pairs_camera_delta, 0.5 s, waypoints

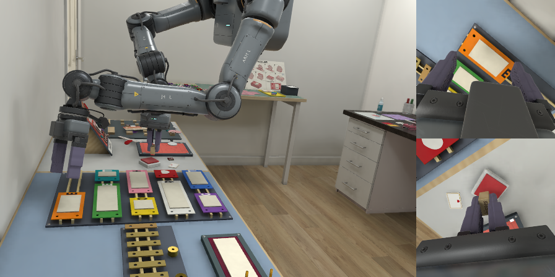R -187 31 1261, -11 96 27, -99 -12 3, 15. L -346 78 885, -14 99 -5, -67 -6 74, 94. Base. Camera 1276, 10 -96 -27

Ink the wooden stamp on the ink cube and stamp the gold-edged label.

R: position x=+75 y=+8 z=+11 rotation rx=-1.1 ry=+9.9 rz=+2.5 grip=-7 | L: position x=+1 y=+0 z=+0 | base forward=+0 left=+0 turn_left=+0.0
